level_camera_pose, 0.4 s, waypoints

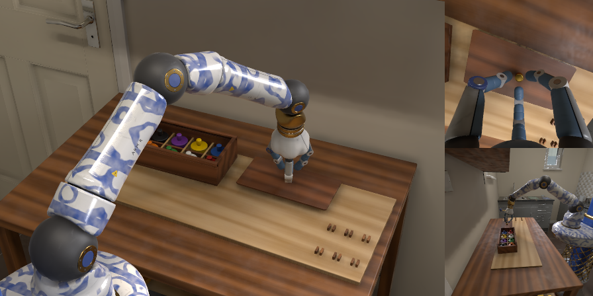R 138 983 1238, 4 97 25, 80 12 -58, 27, tips 0 -21 147, 19 11 147, -19 11 147. Base. Camera 1050, -1 60 80, 100 2 0
R535746560504597525580512442027t500500500i500500500m500500500 B500500500

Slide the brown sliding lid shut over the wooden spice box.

R534751559504597525580512442015t500506500i494496500m506496500 B500501500
